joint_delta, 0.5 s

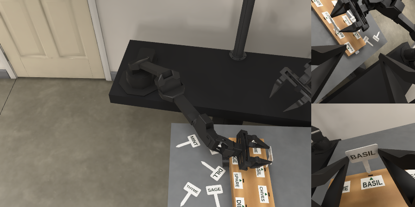R joints 41 60 31 70 56 98, 485 112 996, -9 95 -29, 99 11 5, 59. L joints 48 -9 97 7 52 -172, 340 128 1123, 36 -55 -76, -65 -73 22, 66. Camera 1144 -118 2039, -61 -16 -78, -20 98 -4

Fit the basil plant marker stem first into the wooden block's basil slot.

R497514487500506504490
